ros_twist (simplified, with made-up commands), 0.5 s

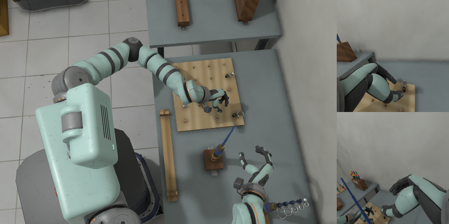R 516 -173 410, 4 86 -50, 100 -5 -1, 38, tips 13 14 104, 18 64 105, 4 65 105. L 584 59 150, 23 -48 -84, -91 -41 -2, 11, tips 13 -22 104, 13 -54 105, 5 -36 61. Base. Camera 225 -274 1305, 12 32 -94, 93 -37 0

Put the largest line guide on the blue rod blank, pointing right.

right_twist: {linear: {x: 0.000, y: 0.000, z: 0.000}, angular: {x: 0.00, y: 0.00, z: 0.00}}
right_gripper: {position: 0.038}
right_thumb: {thumb_x: 0.000, thumb_y: 0.000, thumb_z: 0.000}
right_index: {index_x: 0.000, index_y: 0.000, index_z: 0.000}
right_middle: {middle_x: 0.000, middle_y: 0.000, middle_z: 0.000}
left_twist: {linear: {x: 0.062, y: 0.019, z: -0.114}, angular: {x: -0.08, y: -0.02, z: 0.70}}
left_gripper: {position: 0.013}
left_thumb: {thumb_x: 0.000, thumb_y: 0.000, thumb_z: 0.000}
left_index: {index_x: 0.000, index_y: 0.000, index_z: 0.000}
left_middle: {middle_x: 0.000, middle_y: 0.000, middle_z: 0.000}
cmd_vel: {linear: {x: 0.000, y: 0.000}, angular: {z: 0.000}}
